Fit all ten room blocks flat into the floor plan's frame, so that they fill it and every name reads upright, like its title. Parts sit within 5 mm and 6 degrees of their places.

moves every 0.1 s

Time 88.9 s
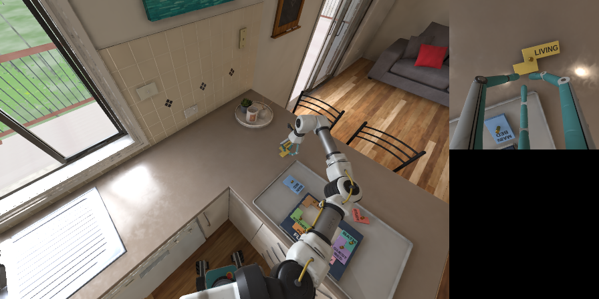C553 R599723418502599514599499489024t500481699i516510700m484509700e610657317

R500504545503500498500
R500509530
R500510514
R500508505
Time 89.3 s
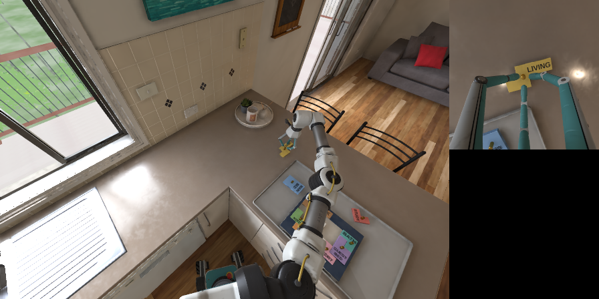C553 R599726429504599515599498489024t500481699i516510700m484509700e598657327

hold
hold
hold
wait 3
R498498497
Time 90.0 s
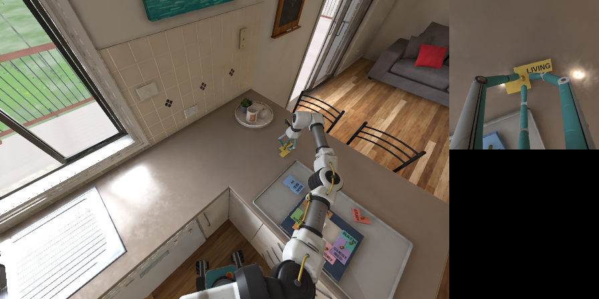C553 R599727429504599516599498489024t500481699i516510700m484509700e598658327

R498498496
hold
R499498497
hold
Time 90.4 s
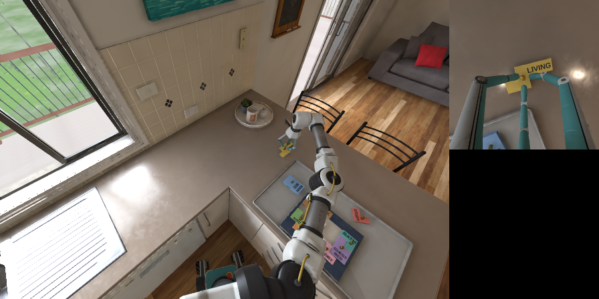C553 R599727429504599516599498489024t500481699i516510700m484509700e598658326

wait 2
R499502498
R499506497
R499512497
R499515497
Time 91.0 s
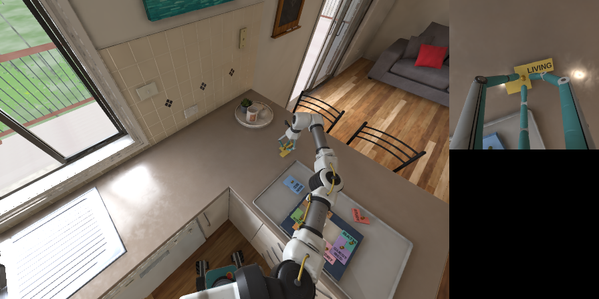C553 R599729429504599516599498489024t500481699i516510700m484509700e598658326

R499514498
R499510498
R499505498
R499501498501500500500
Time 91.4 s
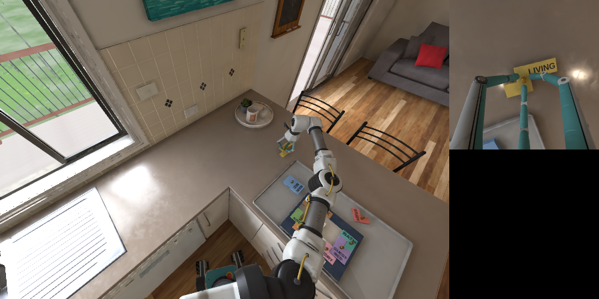C553 R599733428504599516599498489024t500481699i516510700m484509700e598660326

hold
hold
hold
Rt500502500i498498500m504498499
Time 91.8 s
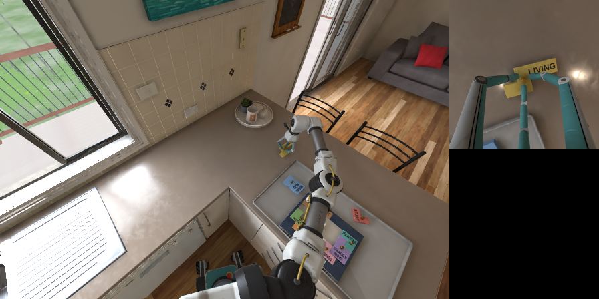C553 R599733429504599517599498489024t500481699i516510700m484509700e599661326

Rt500504500i496497500m506497499
Rt500504500i496497500
Rt500504500i495497500m504498500
Rt500504500i495498500m503498500
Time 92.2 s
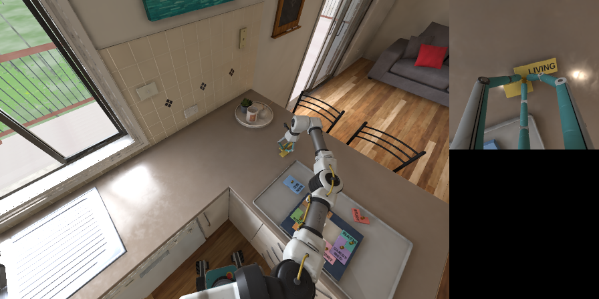C553 R599733429504599517599498489012t500487699i511506700m490506699e599661326

Rt500504500i495498500m504498500
Rt500501500i499500500m499500500
Rt500505498i492495496m507496497
Rt500510496i485491493m514492494
Rt500514494i481488491m520489491
hold
R498494498t500513495
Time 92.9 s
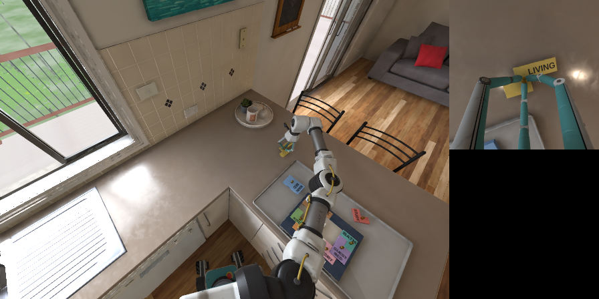C553 R599733429504599517599498489007t500489698i509505699m492505699e599661326

R498489497m518489492
R499475493
R500464486500501500500
R502461470500505500500
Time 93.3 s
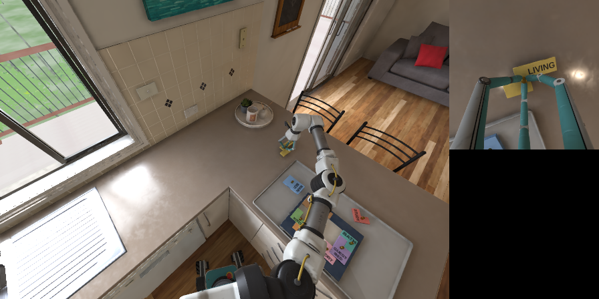C553 R600728427504599517599498489007t500489698i509505699m492505699e601658324

R504467453500510500500
R506479438500516500500
R507489431499521500500
R507495429499525501500
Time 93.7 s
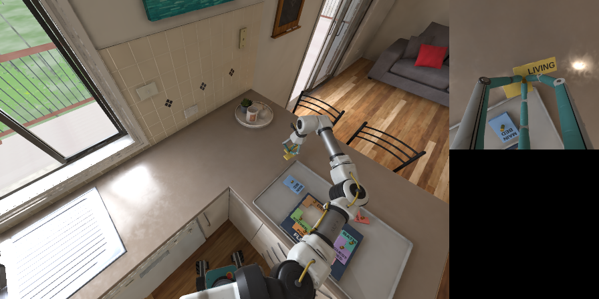C553 R602719411507598516597498474007t500489698i509505699m492505699e616656311

R506498429499528501500
R506499429499531501500
R506499430498533501500
R506499430498534501500
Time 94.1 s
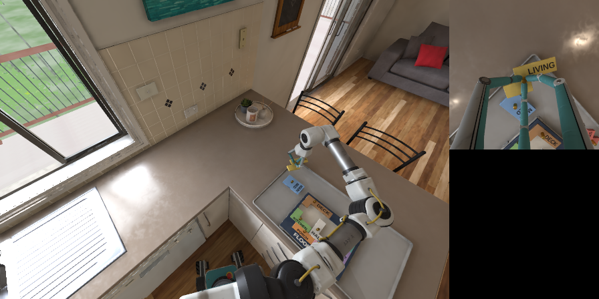C553 R604719388511599513583498444007t500489698i509505699m492505699e628657295

R506499431498535501500
R507499430498535500500
R507498430499535500500
R507498431499534500500
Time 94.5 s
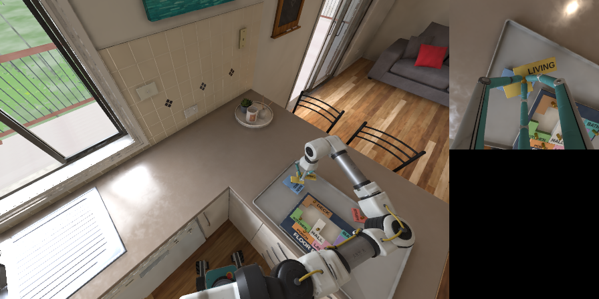C553 R607720366514599507555498417007t500489698i509505699m492505699e635656280

R507498431499533501500
R507499430499531501500
R507499431499529501500e511500445
R507498434499526501500
